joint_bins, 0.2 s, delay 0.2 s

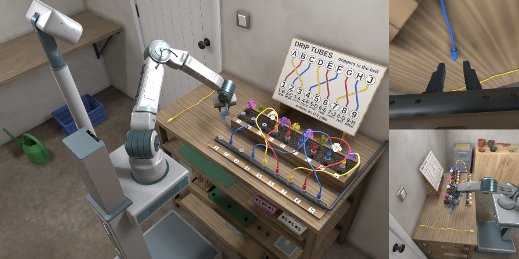R joints -39 54 -56 111 -88 -61 59, 597 70 61, 28 37 -88, -80 60 0, 30. Torso joints 573. Base. Camera -359 -851 1149, 46 57 -68, 72 -69 -9

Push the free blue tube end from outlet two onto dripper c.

131 136 134 125 137 128 123 70 128 128 128 128
